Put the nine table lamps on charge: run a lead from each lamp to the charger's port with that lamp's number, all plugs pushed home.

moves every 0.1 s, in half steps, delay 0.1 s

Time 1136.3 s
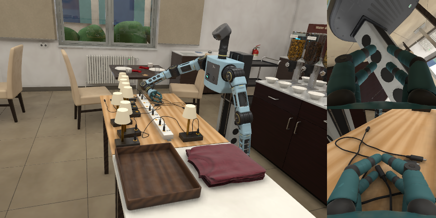C521 R504659722568533434430500428000t519494632i519507632m481516631r481486631e534605765 L647748636488563577422447532017t519517631i519483631m481484631r481517631e640638597

Rt500503499i500495498m500498500r500502500
Rt500507497i500489495m500492498r500509498
Rt500510495i500484492m500486496r500514495
Rt500511494i500482491m500486495r500514494
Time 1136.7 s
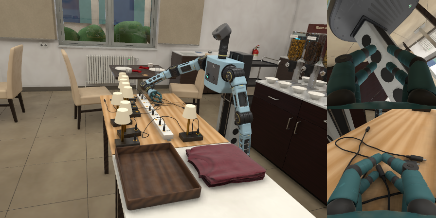C521 R504659722568533434430500428000t519495632i519506633m481514631r481488631e534605765 L647748636488563577422447532017t519517631i519483631m481484631r481517631e640638597

hold
Rm500487495
hold
Rt500508496i500485492m500488495r500512495
Rt500501498i500494496m500494498r500506498
Rt500493499i500505498m500499500r500499500
Rt500490500i500509499m500502500r500497500
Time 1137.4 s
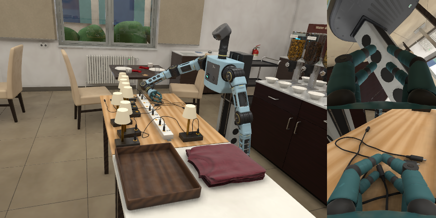C521 R504659722568533434430500428000t519494631i519506632m481514631r481488631e534605765 L647748636488563577422447532017t519517631i519483631m481484631r481517631e640638597

Rr500497500
Rr500498500
Rr500499500
hold
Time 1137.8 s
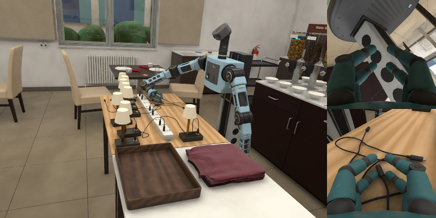C521 R504659722568533434430500428013t519485631i519514631m481515631r481485631e534605765 L647748636488563577422447532017t519517631i519483631m481484631r481517631e640638597

hold
hold
R504500501
R506500499
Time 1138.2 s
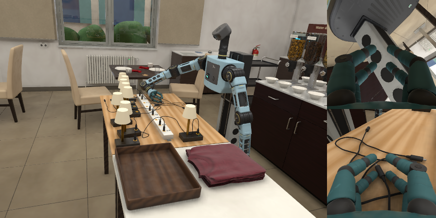C521 R504659722568533434430500428014t519485631i519515631m481515631r481485631e534605765 L647748636488563577422447532017t519517631i519483631m481484631r481517631e640638597

R508500497
hold
hold
Rm500499500
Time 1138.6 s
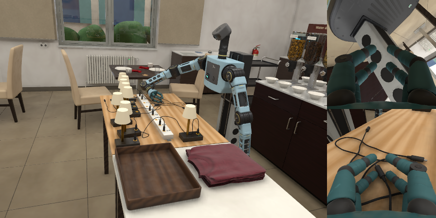C521 R505659721568533434430500428014t519485631i519515631m481516631r481485631e534605766 L647748636488563577422447532017t519517631i519483631m481484631r481517631e640638597

hold
Rt500506500i500495500m500495500r500505500
hold
Rt500506500i500495500m500501500r500501500
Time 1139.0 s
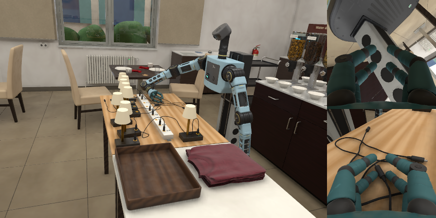C521 R505659721568533434430500428012t519486631i519514631m481515631r481485631e534605766 L647748636488563577422447532017t519517631i519483631m481484631r481517631e640638597

Rt500506500i500495500m500501500
Rt500506499i500495500r500499499
Rt500506500i500495500
R502500500t500506500i500495500
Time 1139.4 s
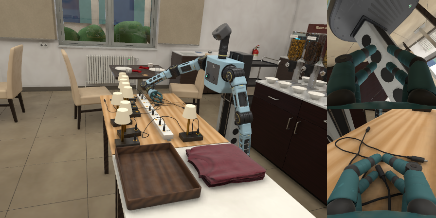C521 R505659721568533434430500428000t519494631i519508631m481515631r481485631e534605766 L647748636488563577422447532017t519517631i519483631m481484631r481517631e640638597

Ri500494499
Ri500492499
Rt500506497i500492497m500494498r500504499
Rt500510495i500487494m500489496r500510497
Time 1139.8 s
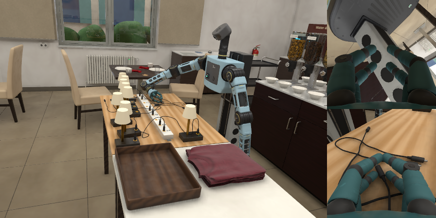C521 R505659721568533434430500428000t519496633i519508633m481515631r481485631e534605766 L647748636488563577422447532017t519517631i519483631m481484631r481517631e640638597

Rt500513494i500483491m500485494r500514495
Rt500512494
Ri500483491m500487495
hold
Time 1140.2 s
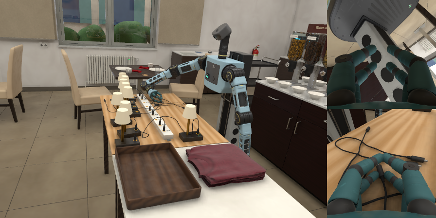C521 R505659721568533434430500428000t519497632i519508633m481512630r481487630e534605766 L647748636488563577422447532017t519517631i519483631m481484631r481517631e640638597

hold
R502498500t500518489i500472483m500477488r500523488
R502496500t500527481i500461470m500465477r500535477
R502494500t500530477i500456462m500461470r500540470
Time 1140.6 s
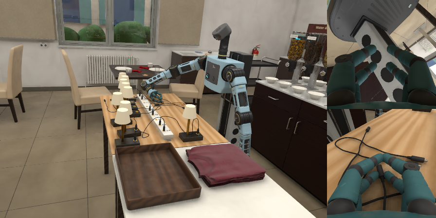C521 R505659721568533434430500428000t519498632i519508633m481511630r481487630e534605766 L647748636488563577422447532017t519517631i519483631m481484631r481517631e640638597

R502492500
Rt500529478
hold
hold
